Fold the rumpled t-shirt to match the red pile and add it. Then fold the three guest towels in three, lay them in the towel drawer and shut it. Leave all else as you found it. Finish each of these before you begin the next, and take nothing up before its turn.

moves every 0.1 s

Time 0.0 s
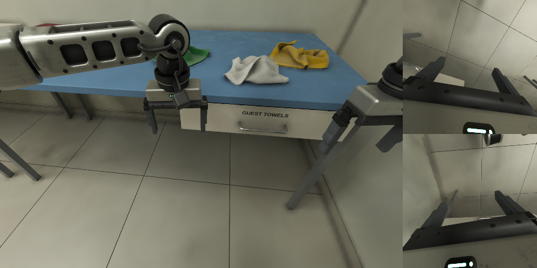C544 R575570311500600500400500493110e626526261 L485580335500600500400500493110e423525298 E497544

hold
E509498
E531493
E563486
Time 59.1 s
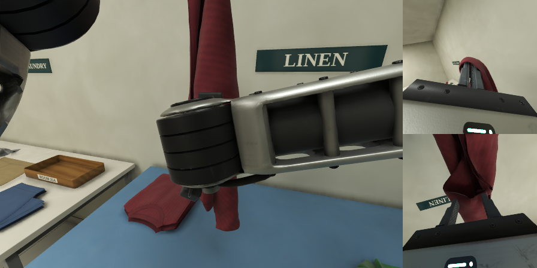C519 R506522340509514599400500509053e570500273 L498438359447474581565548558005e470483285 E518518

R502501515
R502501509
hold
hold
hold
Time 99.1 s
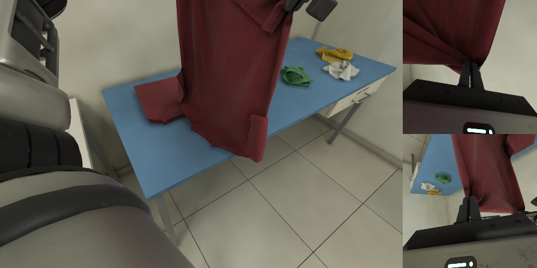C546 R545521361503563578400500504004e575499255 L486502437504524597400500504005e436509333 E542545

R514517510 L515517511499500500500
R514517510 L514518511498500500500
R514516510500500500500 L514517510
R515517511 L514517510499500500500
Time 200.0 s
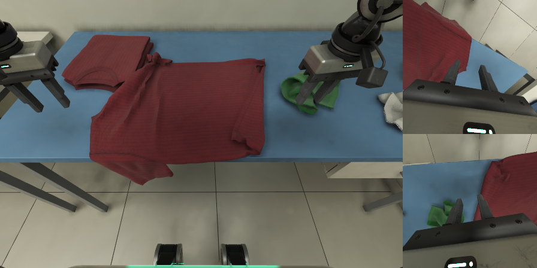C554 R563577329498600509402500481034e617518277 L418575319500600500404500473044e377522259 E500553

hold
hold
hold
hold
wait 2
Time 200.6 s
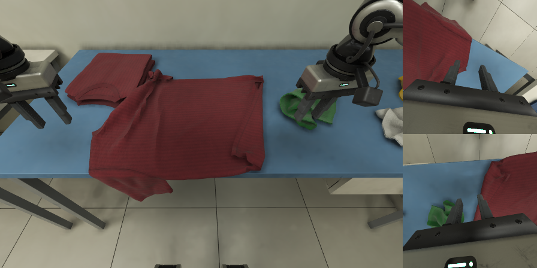C551 R562578329498600509402500481034e617519276 L418576318500600500404500472044e377523259 E500550

R499500500500501500500 L499501499500499500500
R495503499499506500500 L494505493499493499500
R490505499499512500500 L488509487498487498500
R487506499499514500500 L485511485498484498500
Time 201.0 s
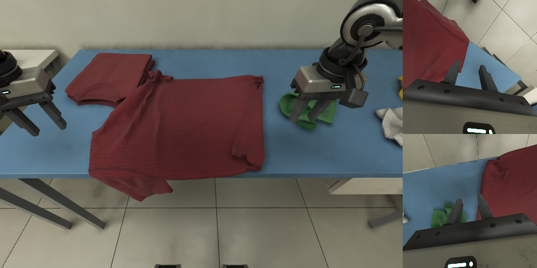C551 R560580328499600508400500493034e616519278 L414578314502600498408501460044e376525255 E500550

R487506499498514501500 L486511485498484499500
R488507499498515501500 L486511485498484499500
R488506499499515500500 L486511485498484498500
R487506498499514500500 L486511484498484498500
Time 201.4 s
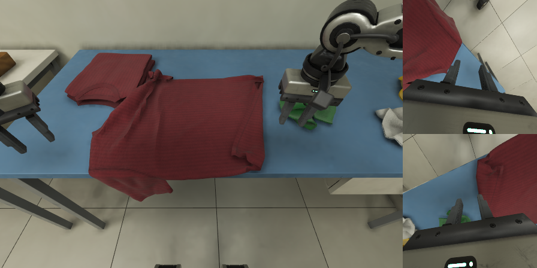C551 R554583328501600505401500516034e612519282 L408583308505600496421502438044e373527246 E500550

R487506498498514501500 L486512484498484498500
R488506499498514501500 L486511485498484498500
R488506499498514500500 L486511485498484498500
R487506499499514500500 L486511485498484499500
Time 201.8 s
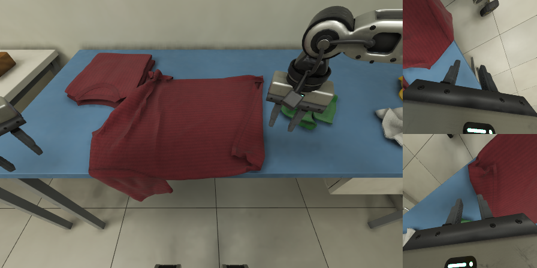C551 R548585327501600502407500537034e609520287 L402589300509599495439501421044e372530237 E500550

R487506499499514501500e491497508 L486511485498484499500
R488506499498514501500e491498508 L486511486498484498500
R488506499499514500503 L487511486498485497500
R490507499499513500500 L492512491498485495500
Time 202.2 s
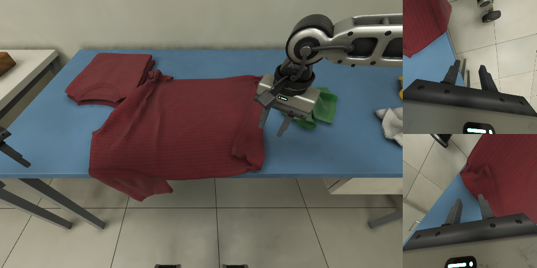C551 R543588326500600500417500556037e604520290 L396594294514599495460501408044e372531228 E500550

R493506499500511500500 L498514496499486492500
R494506499500509500500 L501514498500487491500
R494507499500509500500 L500514498500486491500
R494507499500510500500 L500514498500486491500
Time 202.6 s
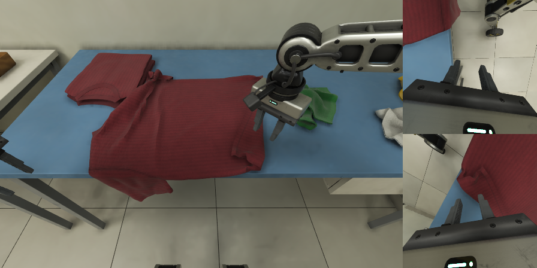C551 R540591326501600500427501569037e602521292 L396600293528596499481505402044e372531224 E500550

R494506499500510501500 L500514498500487491500
R494506499500509501500 L500514498500487491500e502504492
R494506499500509500500 L500514499500486491500
R493506499500510500500 L500513499501486491500
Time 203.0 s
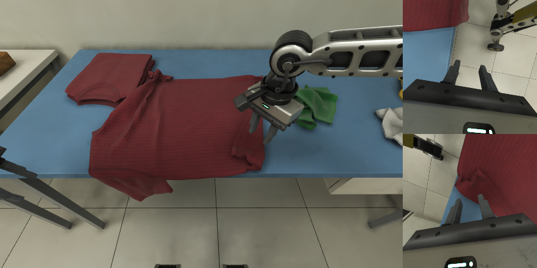C551 R537594325500600500438500579037e600522294 L396606293541591507503506400044e372532221 E500550

R494506500500510500500 L500514498500487491500
R494506500500510500500 L500514499500487491500
R494506499500510500500 L500513499500486490500
R494506499500510500500 L500513499500486490500
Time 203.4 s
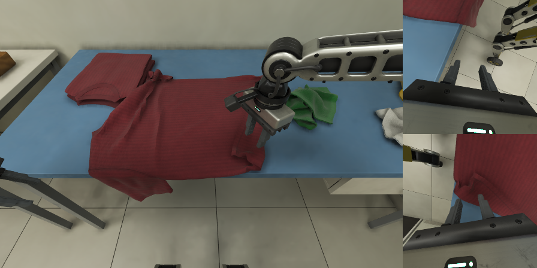C551 R535596325500600500451500587037e598523295 L396612292552584517525504403044e373533219 E500550

R494506499500509500503 L500514499500487491500
R493507499500509500500 L500514499500487491500
R494507499500510500500 L502514499501487490500
R496506500500511500500 L516518501503493488500e497498516
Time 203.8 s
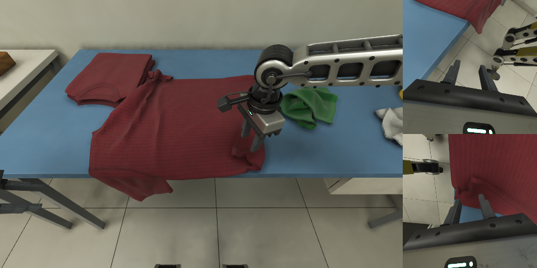C551 R532599325500600500465500594040e596525297 L398619292560575528543500410044e373533219 E500550

R497506501500511500500 L530524503506499485503e497498536
R497507501500510500500 L535527503507501484500e499505546
R497507501500510500500 L534525504507501485500e504514547
R498507501500511500500 L534525504507501485500e507525542
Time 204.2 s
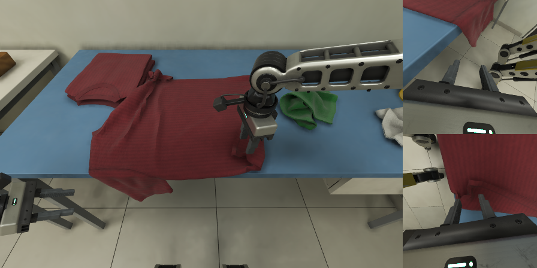C551 R531602325500600500481500598040e594526298 L413631293576556534541499409047e372535237 E500550

R498507501500511500500 L536526504507501483503e511537534
R497507500500511500500 L536526503508501483500e515545526
R497506500501511500500 L534524502507501484500e518546520
R499504501501507500500 L522515501504501490500
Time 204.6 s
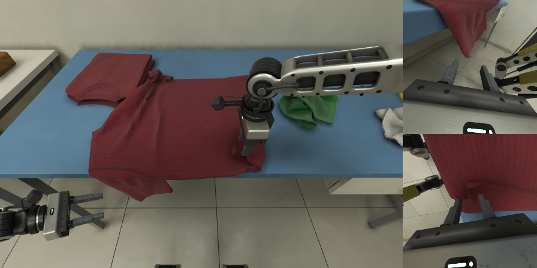C551 R530605325500600500498500600040e593528299 L428641295587532537539499408050e378554250 E500550

R500501500500502500500 L508505500502500497500
hold
hold
R498506501e497501502 L509505504
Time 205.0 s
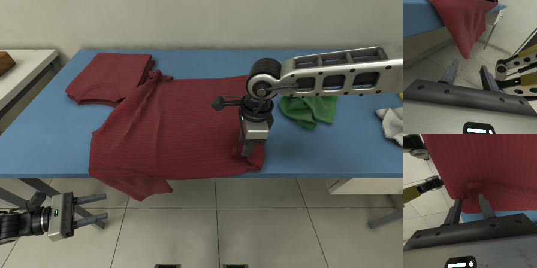C551 R530606325500600500498500600040e593528299 L429642295587531538539500408050e379557251 E500550

R496512501e493503504 L518509508
R496515501 L521510510
R496514501 L521509510
R497511501 L521508509
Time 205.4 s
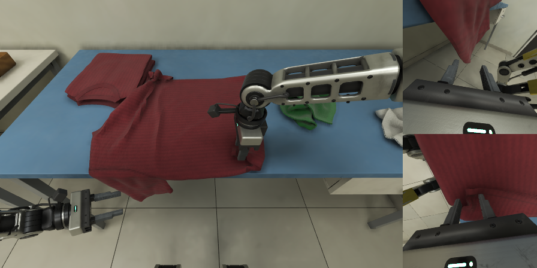C551 R528612326500600500498500600040e590531300 L439646300588531537539500408050e383561255 E500550

R499508500 L520507509
R500508500 L520507508
R500508500 L520507508
R500507500 L520506508
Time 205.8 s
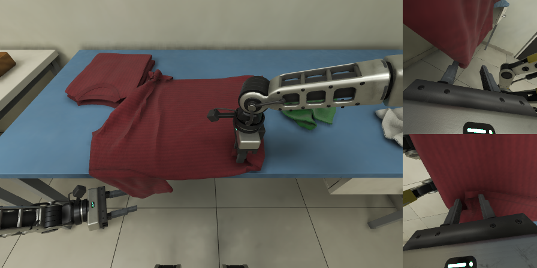C551 R528615326500600500498500600040e589533301 L447650304587531537539500408050e386566258 E500550

R500507500 L518506508
L511504504
hold
R500500500 L500500500
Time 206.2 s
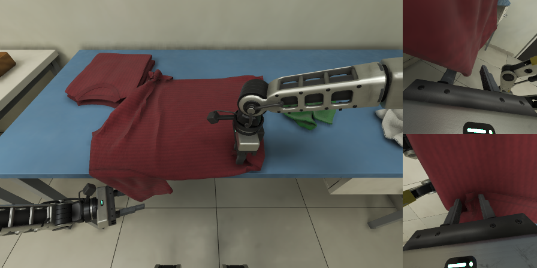C551 R528617326500600500498500600040e589534301 L451651305587531537539500408050e389568259 E500550

hold
hold
hold
R500500500500500500490 L500500500500500500487
hold
